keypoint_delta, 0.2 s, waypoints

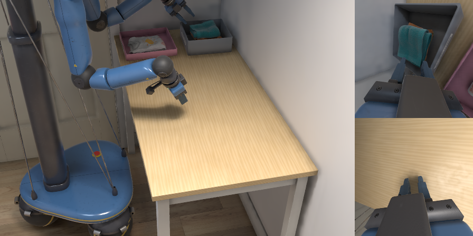R 13 1012 1494, 30 87 40, 48 22 -85, 23. L 50 957 2115, 66 74 14, -72 67 -15, 42. Base. Camera 1093, 0 60 80, 100 0 0

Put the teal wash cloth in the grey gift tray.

L499485503490505497494509498 B500500500
